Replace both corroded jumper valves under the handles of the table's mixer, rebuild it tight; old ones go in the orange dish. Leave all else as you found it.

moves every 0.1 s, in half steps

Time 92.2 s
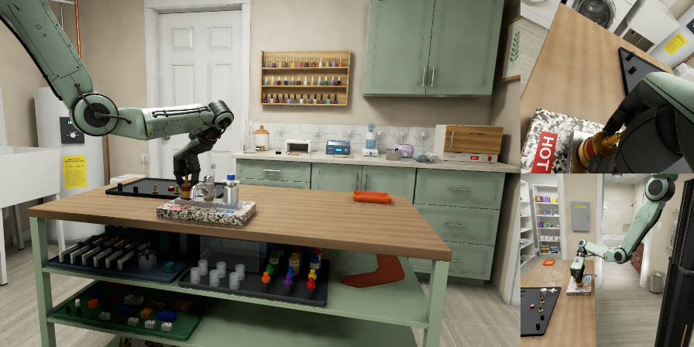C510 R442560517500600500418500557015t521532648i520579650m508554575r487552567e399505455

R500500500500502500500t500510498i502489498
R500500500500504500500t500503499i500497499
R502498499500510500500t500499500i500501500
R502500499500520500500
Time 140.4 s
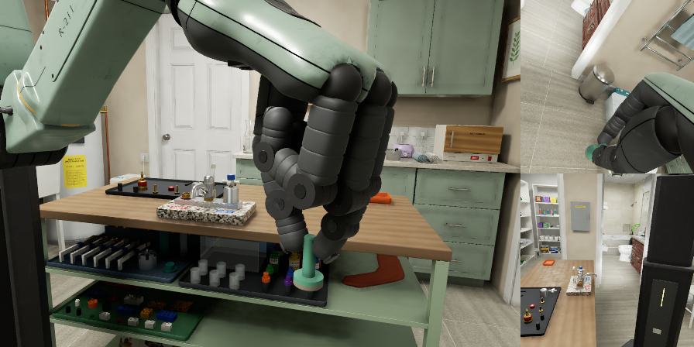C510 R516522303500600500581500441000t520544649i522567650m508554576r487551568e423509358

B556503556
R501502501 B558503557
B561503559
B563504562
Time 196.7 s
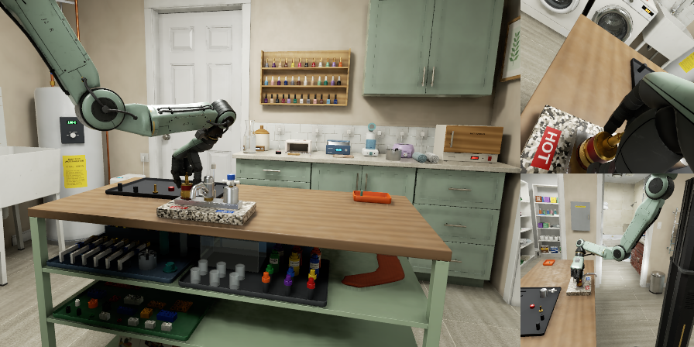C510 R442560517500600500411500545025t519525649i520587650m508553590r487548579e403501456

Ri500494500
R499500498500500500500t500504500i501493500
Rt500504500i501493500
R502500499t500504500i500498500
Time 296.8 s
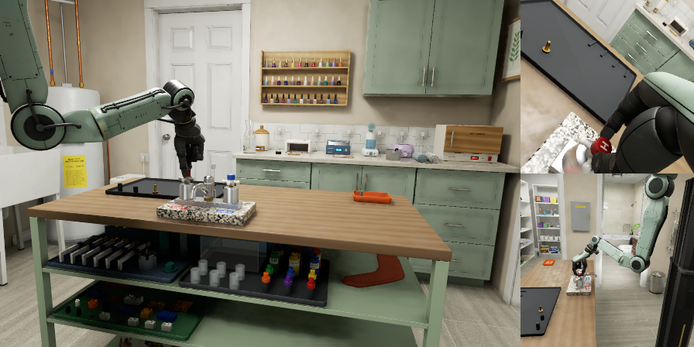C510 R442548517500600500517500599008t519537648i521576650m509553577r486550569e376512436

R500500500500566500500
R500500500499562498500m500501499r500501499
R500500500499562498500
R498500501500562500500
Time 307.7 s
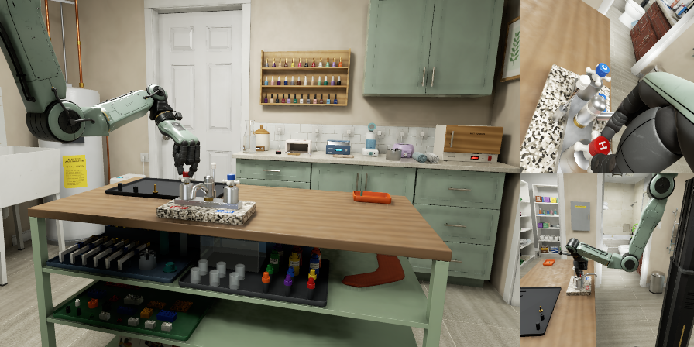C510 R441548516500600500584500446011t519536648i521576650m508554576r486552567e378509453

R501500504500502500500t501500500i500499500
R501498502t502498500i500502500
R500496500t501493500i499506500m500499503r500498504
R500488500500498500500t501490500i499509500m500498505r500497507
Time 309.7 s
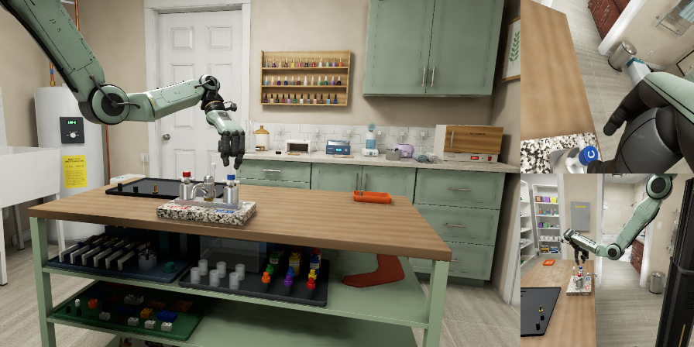C510 R479539508500600500561500421022t520527648i520585650m508552589r486549580e401498467

hold
hold
R500522500500504500500t499502500i500497500
R498542501500506500500t500504500i501494499
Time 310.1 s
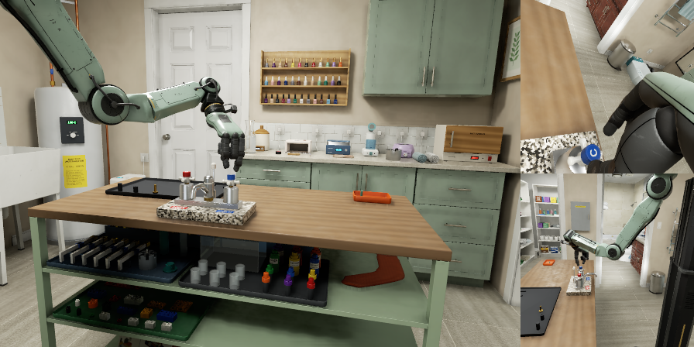C510 R479543508500600500559500420021t520528648i520584650m508552589r486549580e401498467

R498542501500506500500t500500501i500498500
R498530501500504500500t500501500i500498500
R500516500t501508498i501491498m500500498r500500498
Rt500501500i499500500m500501500r501500500
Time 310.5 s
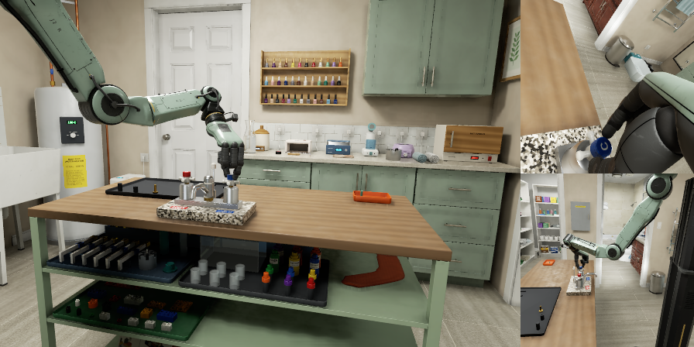C510 R479548509500600500557500418012t520533648i521578649m508552588r486549579e400498467

Ri499503500r500500501
Ri499505501r500500501
Rt499500500i500499500m500500501
Rt500505500i501496500
Rt500506500
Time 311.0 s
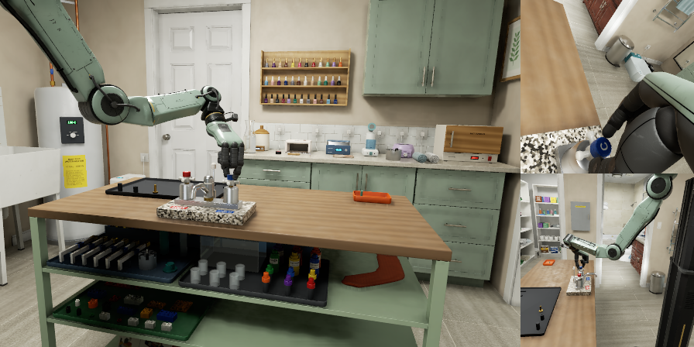C510 R479548508500600500558500418016t519532649i520581650m508553590r486549580e400498467

Ri500496500
Rt500504500i500496500
Rt500499500i500496500
Ri500499500
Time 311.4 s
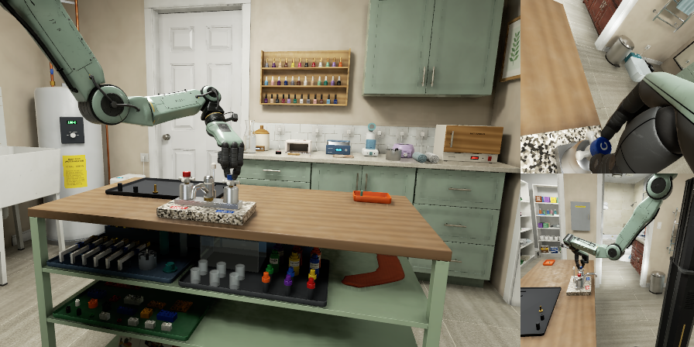C510 R479548508500600500558500418011t520534649i521577650m508553590r486549580e400498467

Rt501513497i502489497m500500498r500500499
Rt502526492i503478492m500500496r500500496
Rt504535487i506469487
Rt504533487m500500496r500500496
R500498500500492500500t504533487i506469487m500500496r500500497
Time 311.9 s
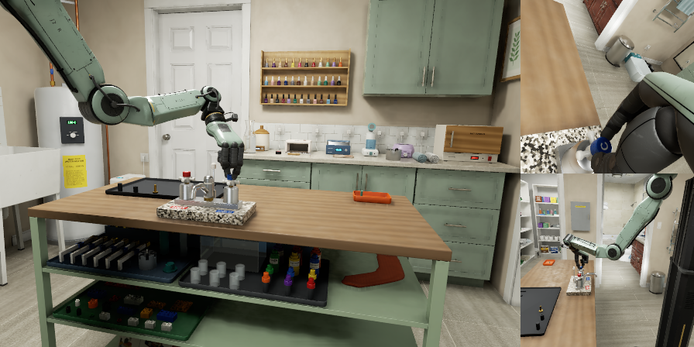C510 R479548509500600500558500418007t519537648i521574649m508553585r486549576e400498467

R500498500500484500500m500500496r500500497
R500498500500472500500m500500496r500501497
R500498500500460500500
R500498500502446499500m500500496r500501497
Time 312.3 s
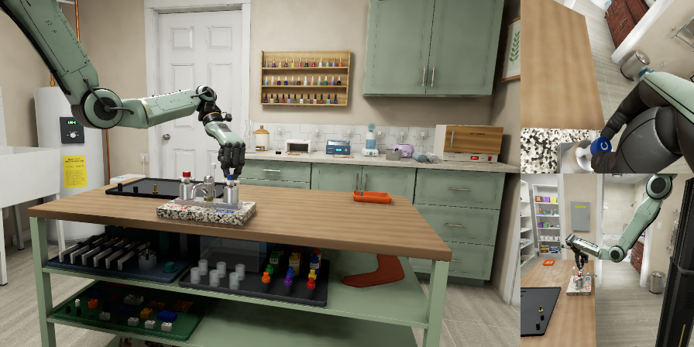C510 R479548509499600500570500429007t519538648i521575650m508553581r486549572e397501463

R500498500502434499500
R500498500502426499500m500500497r500501497
R500498500502424499500m500501497
R500498500502426499500
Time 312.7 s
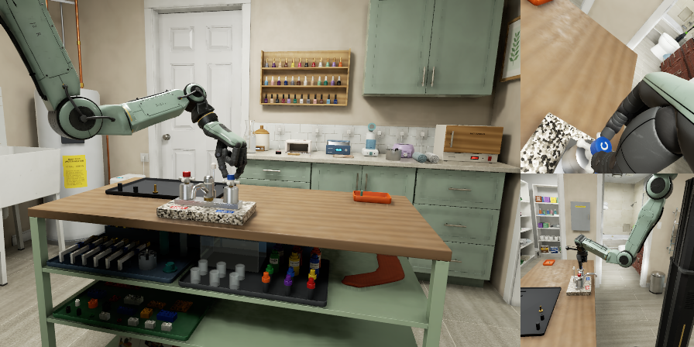C510 R479548509499600500598500479007t519538648i521575650m508553577r486551569e389507451

R500498500502428499500r500501499
R500498500502432499500
R500498500500434500500
R500498500500436500500
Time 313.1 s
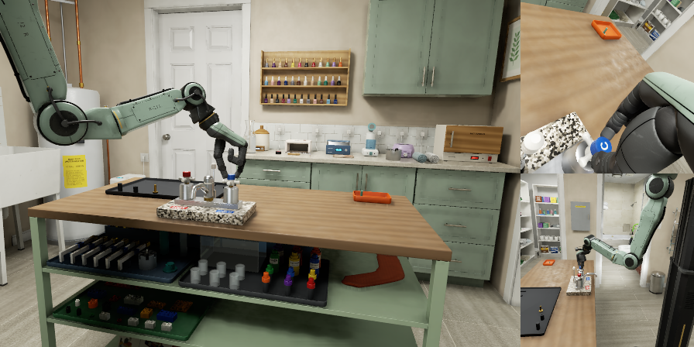C510 R479548509500600499595500531007t519538648i521575650m508554575r486552568e386510443

R500498500502438499500
R500498500502440499500
R500498500500438500500
R500498500500436500500
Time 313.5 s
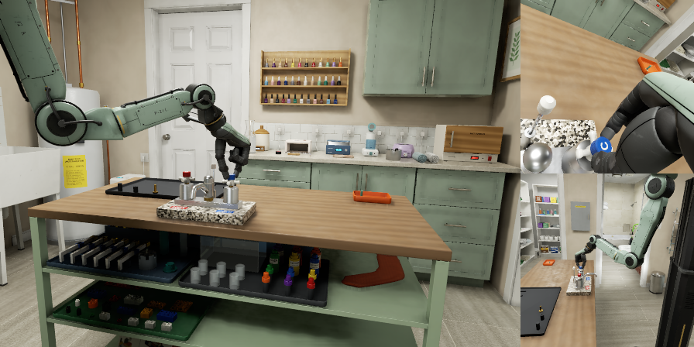C510 R479548509500600499571500571007t519538648i521575650m508554575r486552568e388509441

R500498500501434502500
R500498500501432502500
R500498500500430500500
R497498500500428500500
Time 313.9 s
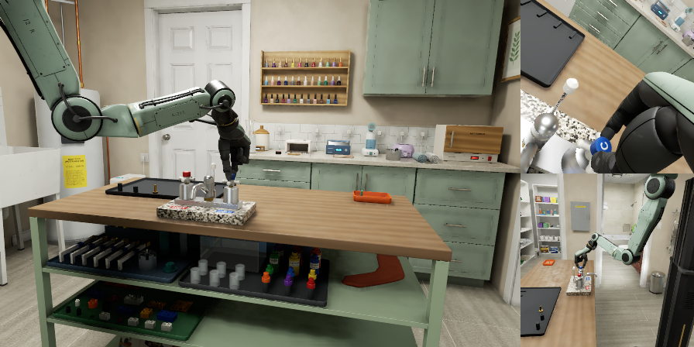C510 R479548509501600500527500596007t519538648i521575650m508554575r486552568e398506443

R500498500498422501500
R500498500498418501500
R499498498500418500500
R499498498500418500500
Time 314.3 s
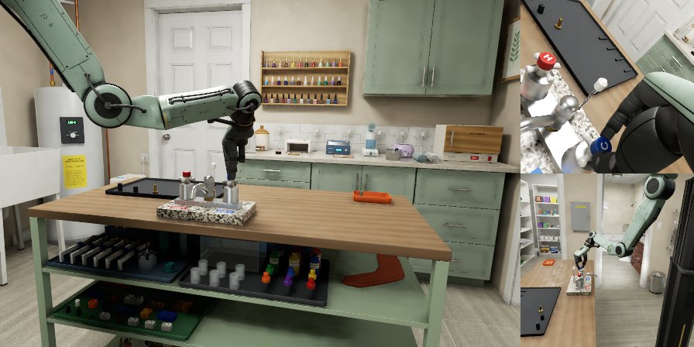C510 R479548509501600500467500594007t519538648i521575650m508554575r486552568e414498448

R500498500498418501500
R500498500498434501500
R499496498498466501500
hold
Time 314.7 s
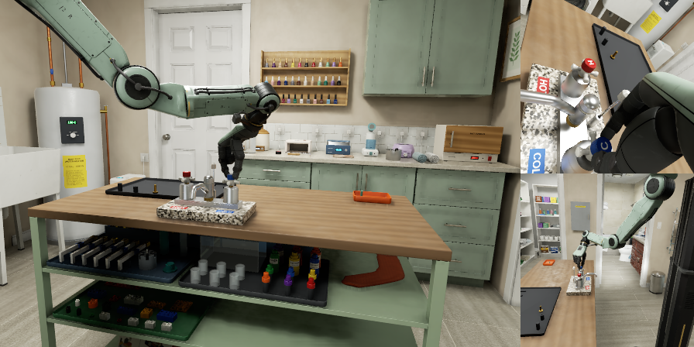C510 R479548509500600500428500570007t519538648i521575650m508554575r486552568e426488455

R499498498500500500500
hold
hold
Rt503518494i503482494
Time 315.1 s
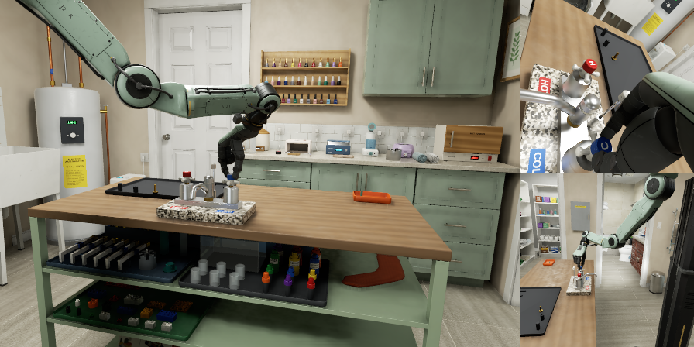C510 R479548509500600500428500569007t519538648i521575650m508554575r486552568e427488455

R499498498500504500500t500502500i500498500
R499498498500506500500t500499500i500501500
R499498498499510498500
R500498500499518498500t501500499i500500499
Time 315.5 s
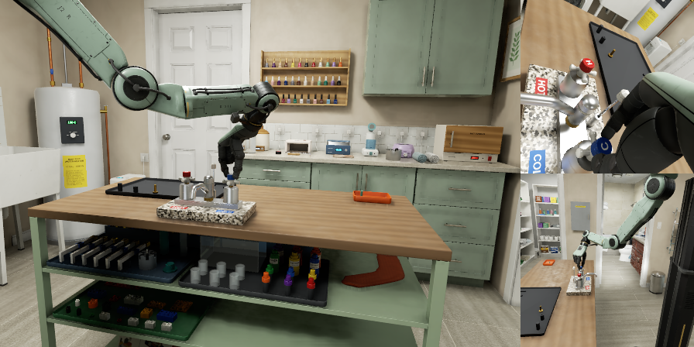C510 R479548509500600500432500574011t518536649i521578650m508554575r486552568e425489455

R500500500500526500500t501500500i500500499
R500500500500542500500t501496500i500503500
R500500500500558500500t501494500i499505500m500499506r500498505
R497500500502572499500t500496500m500498509r500497508
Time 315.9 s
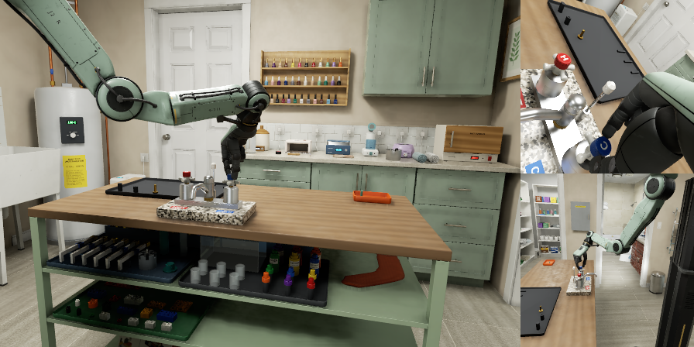C510 R479548509500600499463501593017t519531648i520581650m508553579r486550570e418495450

R497500500502580499500i499501500m500498509r500497508
R499500498500582500500i500499500m500500507r500499506
R500500500500580500500m500501505r500500504
R500500503502574499500m500500503r500500503
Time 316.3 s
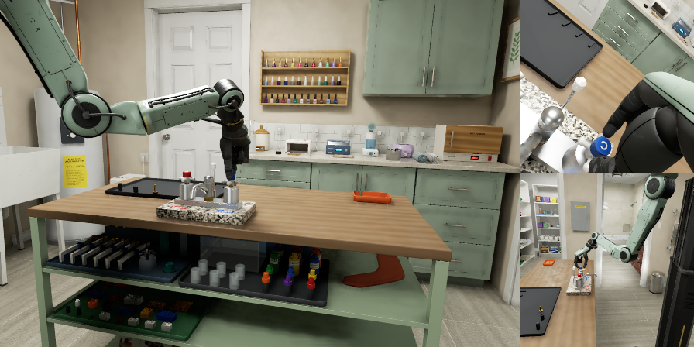C510 R479548508499600500523501597017t519531648i520582650m508552588r486548578e402505444

R498500501500570497500m500500502
R500502500499568498500m500500502
R498502501500566500500
R498502501500564500500
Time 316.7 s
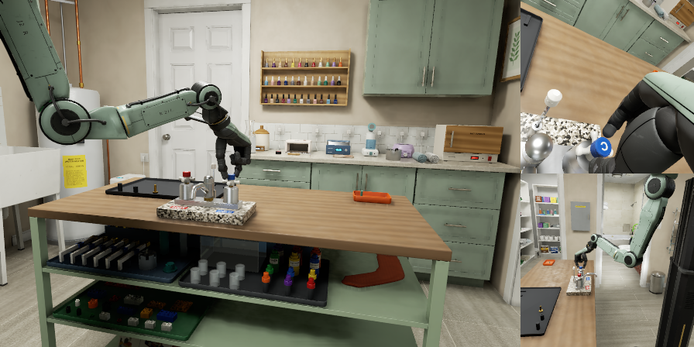C510 R479548509499600500563500578017t519531648i520582650m508552589r486548579e390509441

R500500500499562498500
R501500502499562498500
R498502501499562498500
R498502501497562500500
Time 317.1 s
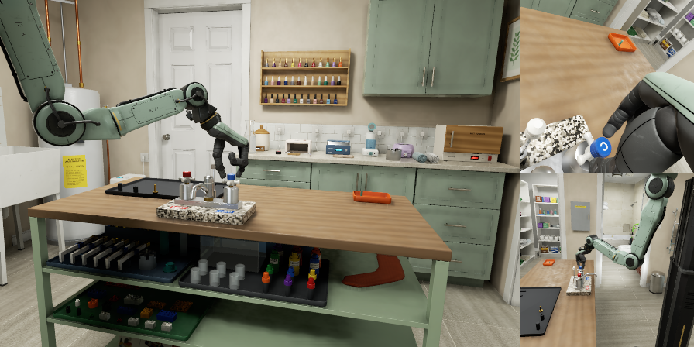C510 R479548509500600500592500540017t519531648i520582650m508552590r486548579e385510442

R500500500498562501500
R501500502500564500500
R500502500500566500500
R500500503498570501500
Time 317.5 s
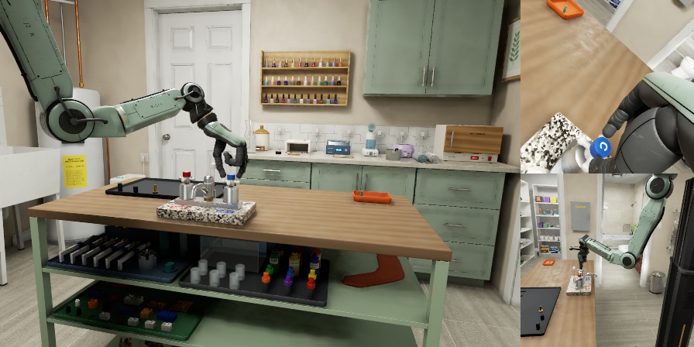C510 R479548508500600501599500485017t519531648i520582650m508552590r486548579e387508448

R500500503498574501500
R501500502498578501500
R500502500497582502500
R500500500497584502500
